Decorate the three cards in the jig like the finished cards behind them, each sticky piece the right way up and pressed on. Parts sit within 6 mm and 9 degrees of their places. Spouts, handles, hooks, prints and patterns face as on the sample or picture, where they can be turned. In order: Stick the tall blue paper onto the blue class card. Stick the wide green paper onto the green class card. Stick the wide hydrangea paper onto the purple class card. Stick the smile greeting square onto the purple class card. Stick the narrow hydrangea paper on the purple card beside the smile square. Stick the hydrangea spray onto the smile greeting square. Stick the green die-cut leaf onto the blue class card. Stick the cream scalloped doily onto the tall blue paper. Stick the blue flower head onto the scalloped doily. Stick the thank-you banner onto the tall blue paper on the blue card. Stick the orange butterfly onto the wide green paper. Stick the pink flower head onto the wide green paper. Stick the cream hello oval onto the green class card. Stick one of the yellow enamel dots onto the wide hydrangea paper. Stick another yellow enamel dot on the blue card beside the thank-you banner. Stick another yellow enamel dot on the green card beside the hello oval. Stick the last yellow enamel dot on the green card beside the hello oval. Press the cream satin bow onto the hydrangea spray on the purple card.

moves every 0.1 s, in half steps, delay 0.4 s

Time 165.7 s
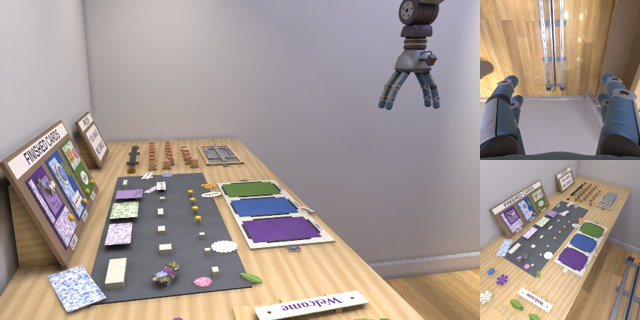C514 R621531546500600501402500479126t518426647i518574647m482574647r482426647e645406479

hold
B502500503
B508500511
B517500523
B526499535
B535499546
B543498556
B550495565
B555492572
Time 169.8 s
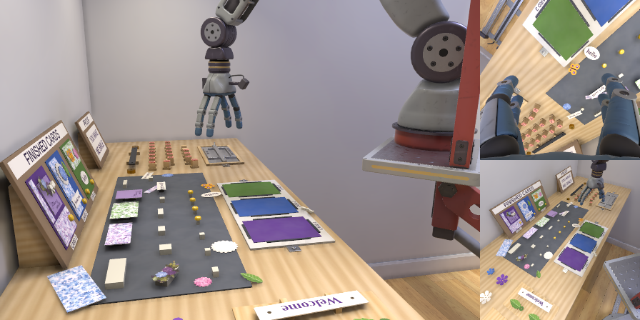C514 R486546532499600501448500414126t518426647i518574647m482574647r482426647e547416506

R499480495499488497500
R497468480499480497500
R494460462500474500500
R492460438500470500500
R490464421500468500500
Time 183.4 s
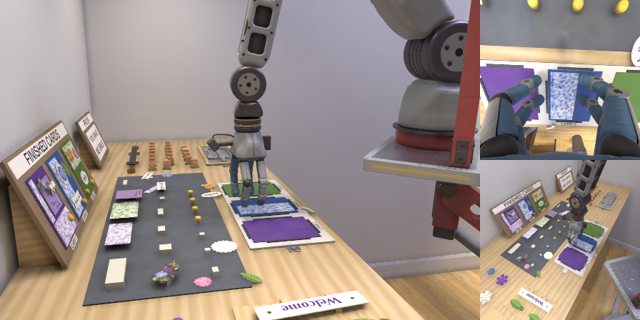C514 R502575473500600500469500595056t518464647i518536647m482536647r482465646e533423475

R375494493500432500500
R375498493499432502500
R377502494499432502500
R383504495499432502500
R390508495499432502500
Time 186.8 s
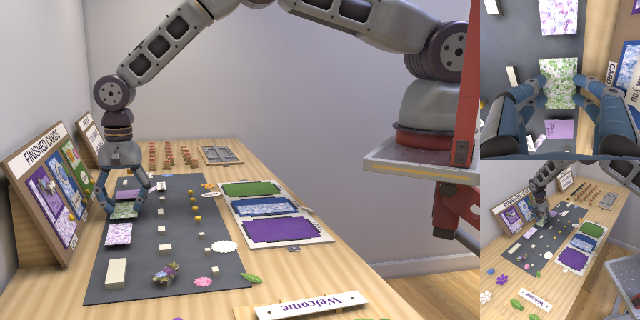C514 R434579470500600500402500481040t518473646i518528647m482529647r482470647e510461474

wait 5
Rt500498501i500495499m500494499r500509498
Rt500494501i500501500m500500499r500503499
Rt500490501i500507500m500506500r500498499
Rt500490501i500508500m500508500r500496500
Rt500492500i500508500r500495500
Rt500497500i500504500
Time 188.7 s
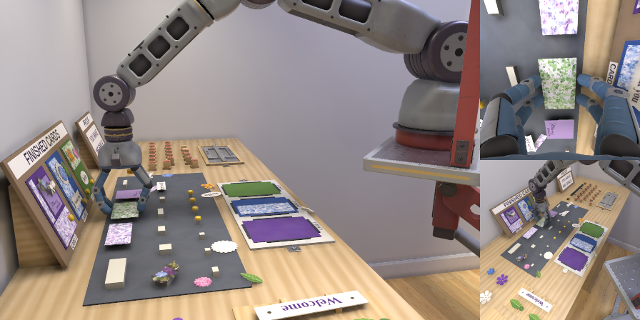C514 R434580470500600500402500481055t518464646i518535646m482535646r482465647e510461474

R500486500
R500492500
hold
hold
hold
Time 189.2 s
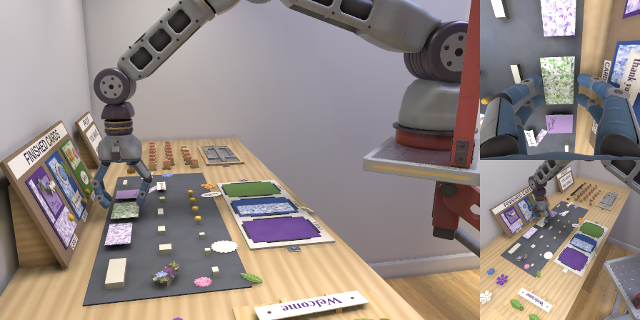C514 R434576470499600500402499481055t518464646i518535646m482535646r482465647e511458474

hold
R502498497500498500500
R502498492
R505498487
R506502485
R504502489
hold
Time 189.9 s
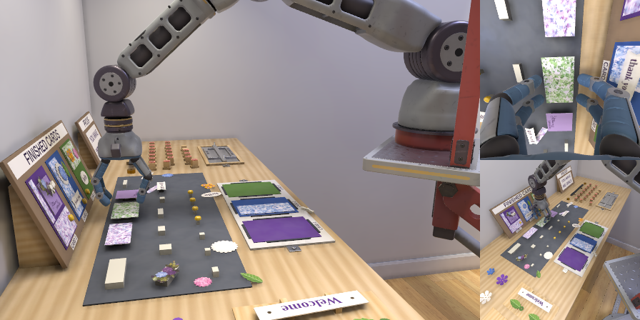C514 R434574469499600500402499480055t518464646i518535646m482535646r482465647e511457474

hold
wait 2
R502510501
R502520501
R502522501
R499518502
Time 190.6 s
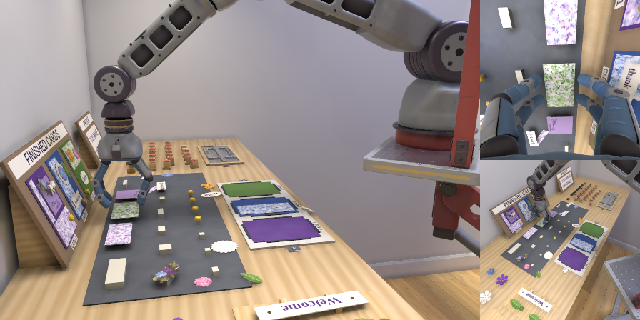C514 R435575467499600500402499480055t518464646i518535646m482535646r482465647e512457473

R500514500
R500510500
R500504500
hold
hold
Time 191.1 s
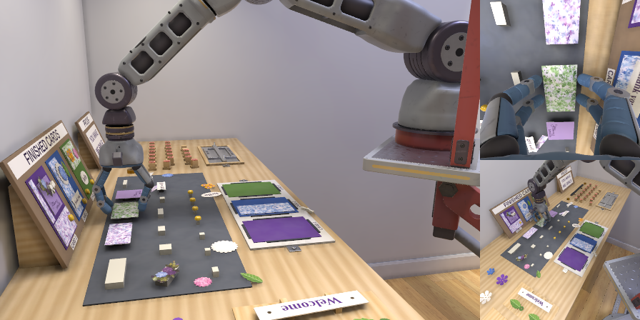C514 R435579467499600500402499480055t518464646i518535646m482535646r482465647e511459473

hold
Rt500503500i500497500m500497500r500504500
Rt500507500i500493500m500493500r500507500
Rt500510500i500490500m500490500r500510500
Rt500505500i500495500m500495500r500505500
Rt500505500i500495500m500495500r500505500
Rt500501499i500497499m500497499r500504499
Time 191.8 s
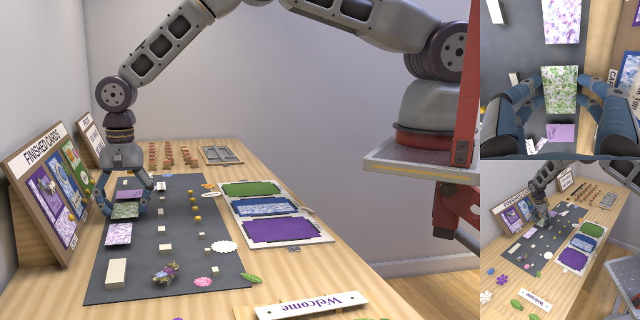C514 R435580467499600500402499480054t518465646i518535646m482535646r482465647e510460473

Rt500505499i500491498m500491498r500509498
Rt500507498i500489497m500489497r500512497
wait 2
R500500500
R500498500
R500494500
R502488501
R505482503
R512480507
R529482519
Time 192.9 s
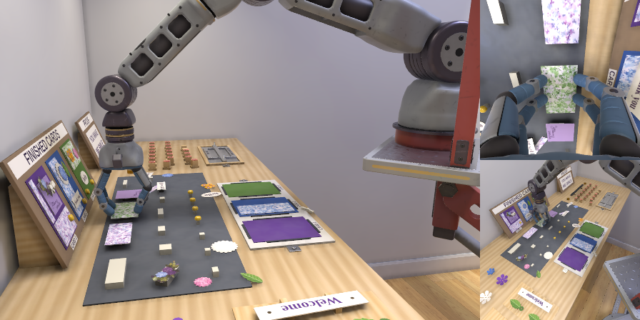C514 R435579467499600500402499480040t518473646i518529647m482529647r482471647e510460473

R546484533
R566488547501500498500
R578492554
R592494561
R599496568
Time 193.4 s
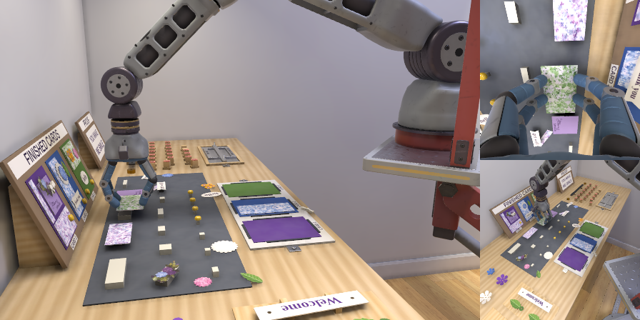C514 R439575470499600500402499480040t518473646i518529647m482529647r482471647e512455474

R605498571
R605502571
R605504571
R602508572
R598510567
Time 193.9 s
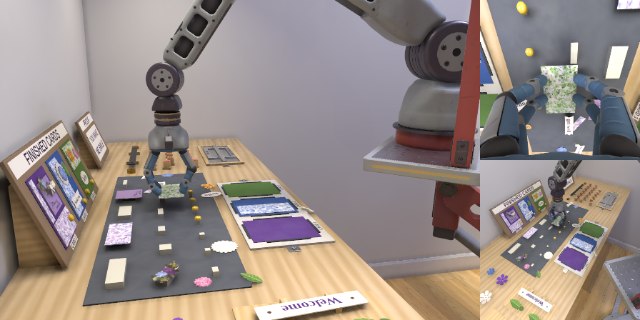C514 R458573483500600500402500480040t518473646i518529647m482529647r482471647e520440482

R589514562
R576518553
R560520541
R540520527
R523520516
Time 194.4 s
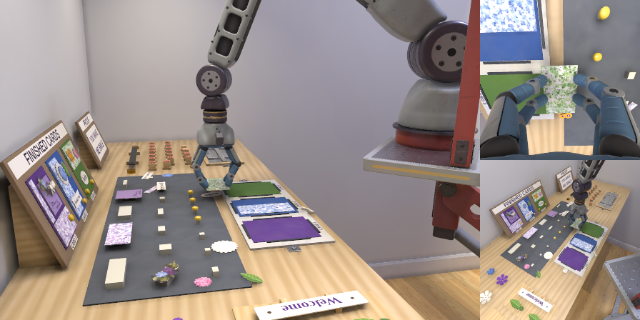C514 R487575503500600500402500480040t518473646i518529647m482529647r482471647e529429494

R510514506
hold
hold
hold
hold
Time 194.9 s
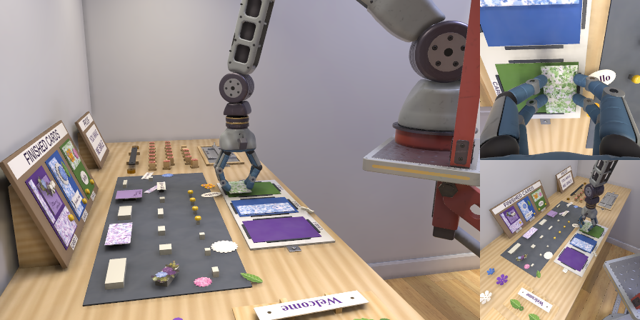C514 R498580511500600500402500480040t518473646i518529647m482529647r482471647e531429502

R501506503
R501512503
hold
R500504500
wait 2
Rt500506499i500491498m500491498r500510498
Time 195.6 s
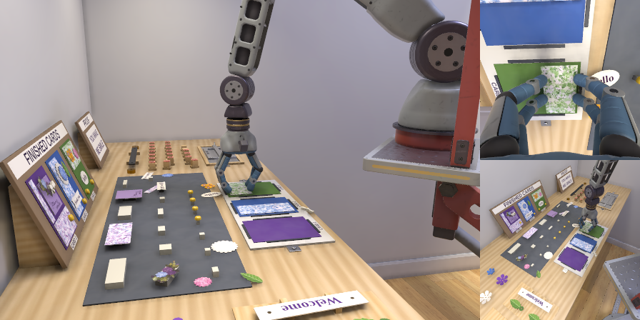C514 R499582511500600501402500480040t518473646i518529647m482529647r482471647e530431502

R500502500t500501499i500496499m500496499r500505498
Rt500496500i500501500m500501500r500499500
Rt500495500i500503500m500503500r500497500
Ri500504500m500504500
Ri500504500m500504500r500497500
R500498500i500504500
R502494501m500502501r500499500
R510494503i500501500
R517496507i500499500m500499500
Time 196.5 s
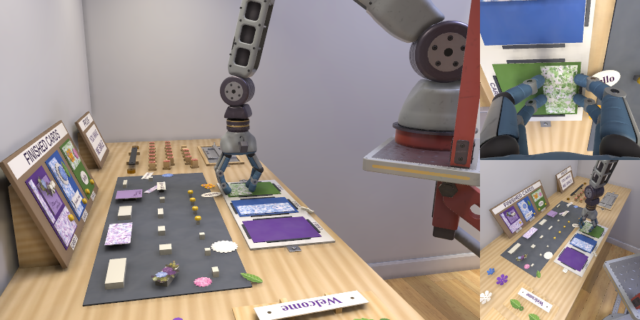C514 R499582511500600501402500480046t518469646i518531646m482531646r482469647e529431502

R517502507r500501500
R509504505
R502506501
R500506500
hold
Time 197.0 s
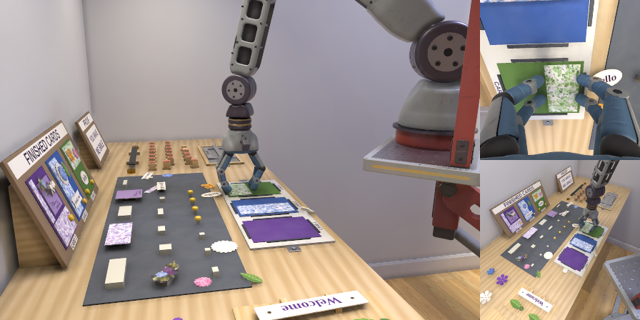C514 R500581512500600501402500480050t518468646i518534646m482534647r482467647e530430503

hold
R502500501t500501500i500499501m500499501r500502500
R502494501
R499484497t500505499i500493499m500493499r500507499
R495472493t500509498i500487497m500487497r500513497
R481470477t500512497i500483495m500483495r500517495
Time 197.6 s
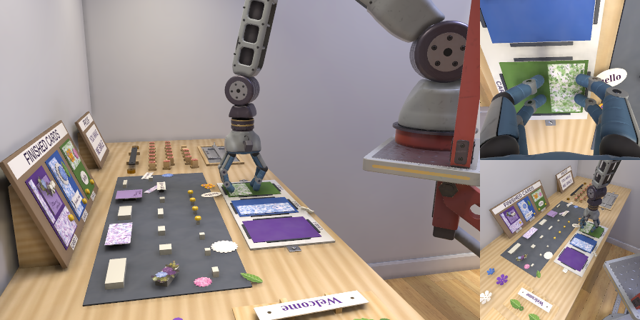C514 R501582512499600501402500480048t518468646i518532646m482532646r482468647e531430503

R465472457t500497501i500503501m500504501r500496501
R446478437i500509503
R436482422r500489503
R425488409
R417488400
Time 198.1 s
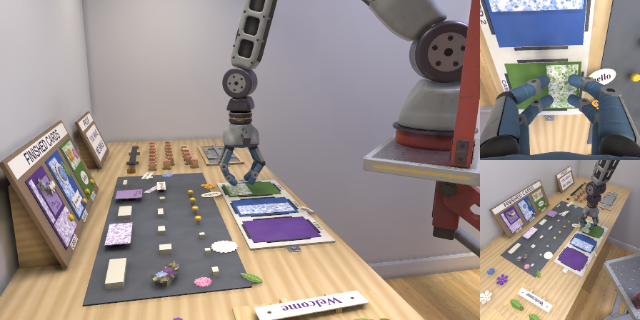C514 R499576510500600501402500480024t518479644i518518643m482518643r482482643e533427501

R413492395
R414494393
R414498393
R414498396
R414502396
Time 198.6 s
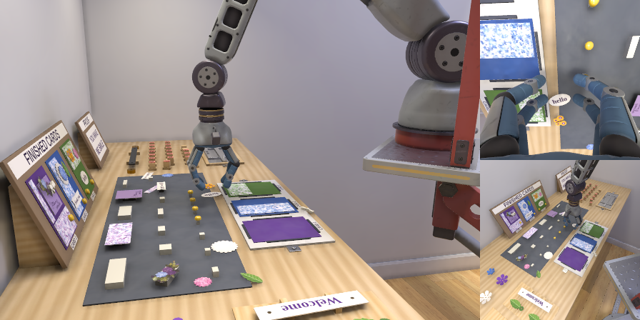C514 R481572488500600501402500480043t518470646i518529647m482529646r482471647e529428486

R414502396
R417506400
R423506408
R436508422
R449510436
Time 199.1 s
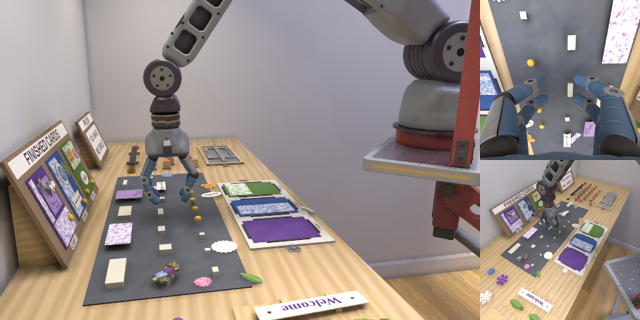C514 R459572460500600501402501480043t518470646i518529647m482529646r482471647e522438470

R463512456
R475512472
R489508487
hold
R500500500
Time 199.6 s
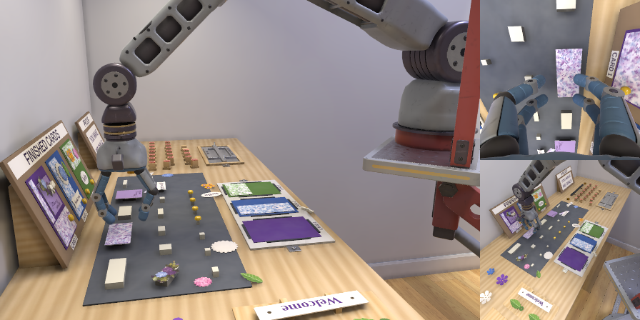C514 R442573440500600501402501480043t518470646i518529647m482529646r482471647e516453458

hold
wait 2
R499510502500502500500
R498518503
R498522503
R497516501
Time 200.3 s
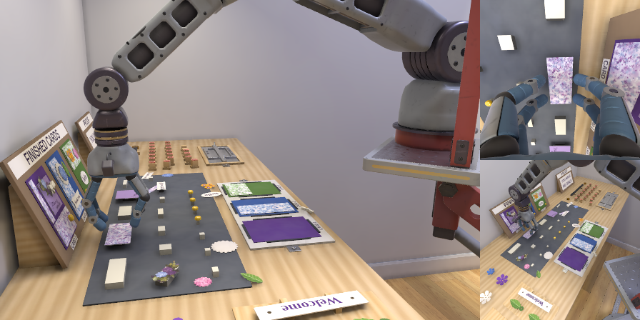C514 R440575437500600500402500480043t518470646i518529647m482529646r482471647e514457456

R498514499
R500510500
hold
R500502500
hold
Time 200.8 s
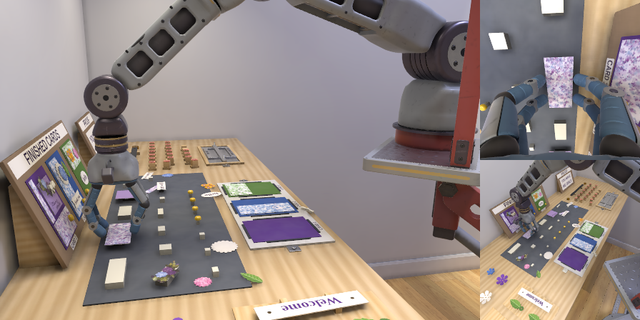C514 R440579438500600500402500481043t518470646i518529647m482529646r482471647e513460456

hold
Rt500501500i500498500m500499500r500502500
Rt500505500i500494500m500495500r500505500
Rt500508500i500491500m500492500r500509500
Rt500510500i500495500m500490500r500505500
Rt500505500i500500499m500495500r500506500
Rt500501500i500498499m500499500r500503499
Rt500504498i500493498m500494498r500508498
